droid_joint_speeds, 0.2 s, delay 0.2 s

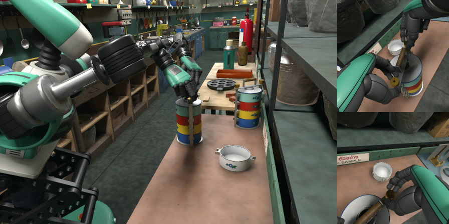R joints 137 5 -100 84 79 -106 148, 604 27 212, 29 11 -95, 36 -93 0, 19, tips 15 30 124, 25 63 125, 6 63 125, -9 42 56, -22 42 51. L joints -50 130 81 81 131 -69 -24, 616 155 211, -26 -17 -95, -55 84 0, 20, tips 15 -30 124, 24 -64 125, 7 -66 126, -10 -42 56, -22 -42 51. Torso joints 66. Base. Camera 433 -803 507, 10 92 -38, 99 -13 -6

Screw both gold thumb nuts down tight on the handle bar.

[-0.11, 0.68, 0.12, 0.55, -0.32, 0.94, -1.38, 0.72, 0.000, 0.000, 0.000, -0.005, -0.004, 0.000, 0.000, 0.000, 0.000, 0.004, 0.001, -0.001, -0.004, 0.003, 0.011, 0.56, -0.33, -0.54, 0.87, -1.14, 0.67, 2.25, 0.73, 0.000, 0.000, 0.000, 0.000, 0.000, 0.000, 0.000, 0.000, 0.000, 0.000, -0.001, -0.003, 0.004, 0.006, 0.018, 0.000, 0.000, 0.000, 0.00]
